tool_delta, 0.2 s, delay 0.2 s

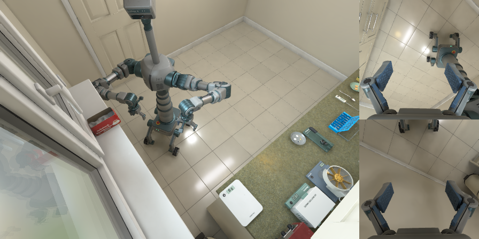R -336 1153 710, 0 100 0, 92 0 -39, 96. L 19 1002 538, 0 100 0, -92 0 38, 96. Base. Camera 2140, -2 86 51, 100 2 0

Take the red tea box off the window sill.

R501503500500500500500 L500496501500500500500 B488537414
